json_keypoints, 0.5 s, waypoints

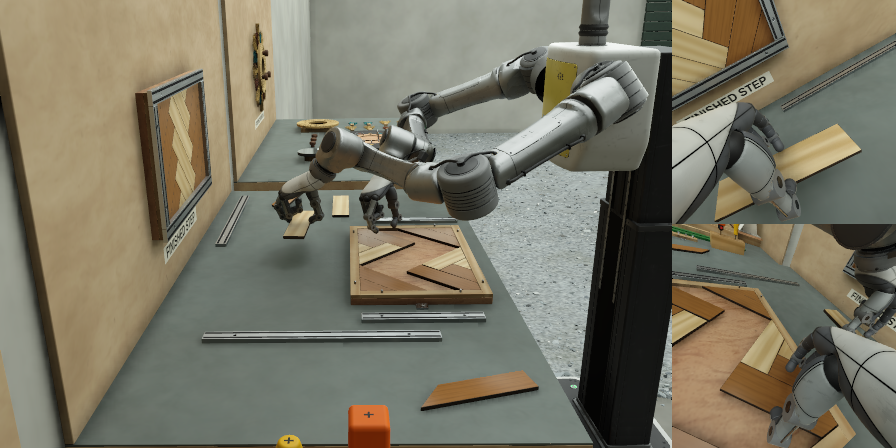R 544 48 47, -15 18 -97, 72 69 1, 34, tips 14 16 125, 16 85 125, 7 47 74, -11 45 66. L 757 78 81, -1 -20 -98, -100 8 0, 27, tips 15 -20 123, 17 -77 124, 7 -48 68, -11 -46 60. Base. Camera 662 1563 579, 0 -95 -32, -100 0 -2
{"right": {"points": [562.5, 25.8, 163.8, 524.5, 29.2, 46.9, 563.4, 66.2, 47.7], "thumb": [13.8, 16.1, 124.7], "index": [16.1, 84.7, 125.0], "middle": [7.1, 47.4, 74.5], "ring": [-10.8, 45.1, 66.3]}, "left": {"points": [759.0, 102.4, 198.6, 734.2, 79.9, 81.0, 780.7, 76.0, 81.2], "thumb": [14.6, -19.7, 122.7], "index": [17.3, -76.6, 123.9], "middle": [6.9, -48.5, 67.9], "ring": [-10.8, -46.4, 60.5]}, "base": [0.0, 0.0, 0.000]}

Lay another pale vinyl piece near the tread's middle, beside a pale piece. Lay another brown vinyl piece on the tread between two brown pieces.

{"right": {"points": [647.7, -109.4, 186.6, 612.5, -94.9, 69.7, 661.4, -73.0, 70.0], "thumb": [13.7, 16.1, 124.3], "index": [16.1, 85.2, 125.0], "middle": [7.1, 47.1, 79.1], "ring": [-10.8, 44.0, 70.8]}, "left": {"points": [723.6, 112.8, 195.8, 704.1, 90.7, 78.4, 734.8, 85.2, 78.5], "thumb": [15.5, -32.7, 119.9], "index": [19.0, -64.0, 119.7], "middle": [6.9, -48.3, 68.5], "ring": [-10.8, -46.1, 60.0]}}
